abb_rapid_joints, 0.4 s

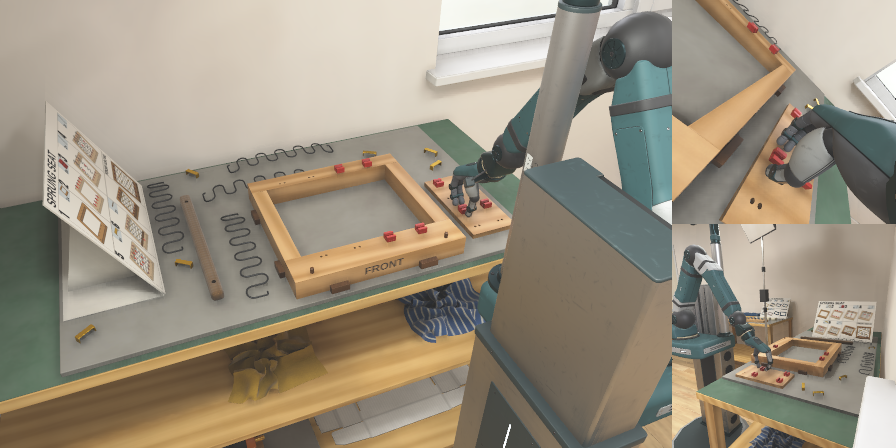R joints -90 23 124 -5 0, 49 505 41, -1 0 -100, 2 100 0, 33, tips 15 23 124, 21 71 125, 4 71 125. Torso joints 569. Base. Camera -615 -416 830, 28 74 -61, 93 -36 -1
MoveAbsJ [-89.5,23.5,124.2,-4.7,0.5], vmax, fine, tool0;
g_MoveTo 33.0;
Set_thumb [14.6,22.6,124.1];
Set_index [21.0,70.8,125.3];
Set_middle [3.8,70.6,125.5];
Set_torso [569.1];
Set_base [0.0,0.0,0.0];

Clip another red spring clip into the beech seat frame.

g_MoveTo 23.3;
Set_thumb [14.6,27.6,124.1];
Set_index [21.0,65.8,125.3];
Set_middle [3.8,65.6,125.5];
Set_base [0.2,0.0,0.0];
